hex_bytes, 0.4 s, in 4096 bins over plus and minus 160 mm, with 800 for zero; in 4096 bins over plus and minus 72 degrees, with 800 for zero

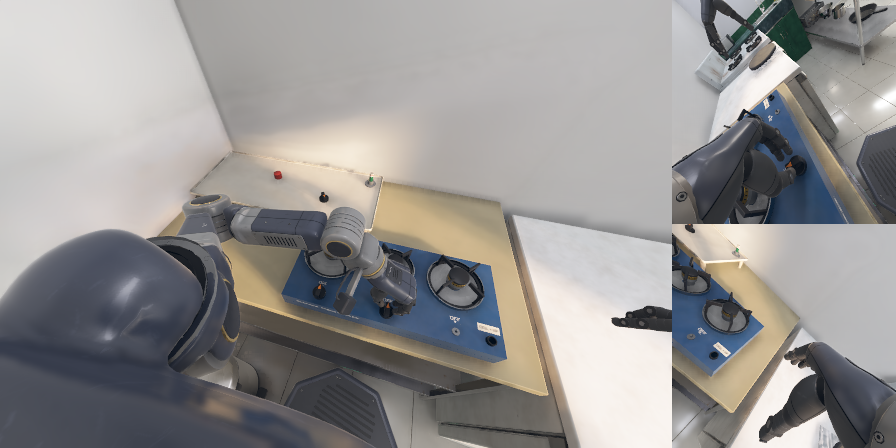R 466 386 55, 0 100 0, 14 0 99, 96, tips 15 -12 123, 21 106 124, 4 106 125, -13 107 122, -28 104 102. L 118 503 183, 0 100 0, -96 0 27, 17, tips 15 -31 123, 24 -64 125, 5 -63 125, -10 -43 56, -22 -42 51. Base. Head 28 50. Camera 611, 0 77 64, 100 0 0

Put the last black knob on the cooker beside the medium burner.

8008008008008008000008008008008008008008008008008008008008008008005829F25D180480C81891480088181080078D8018057927FC80682587980982485F800800800800800
